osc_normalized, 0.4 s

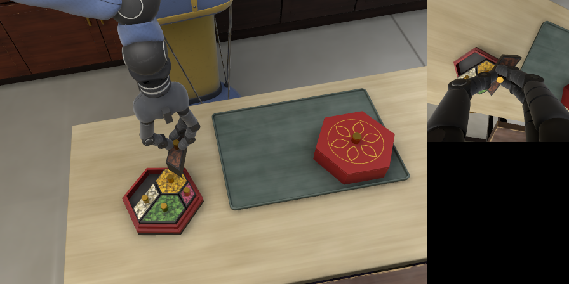R 690 -96 949, 0 3 -100, -19 98 3, 0, tips 0 -12 176, 15 5 176, -15 17 178. Camera 1248 -72 1693, -58 7 -81, 22 97 -7

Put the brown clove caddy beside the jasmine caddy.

[0.103, -0.466, -0.114, 0.010, 0.003, -0.475, 1.00, 0.000, 0.000, 0.000, 0.000, 0.000, 0.000, 0.000, 0.000, 0.000]
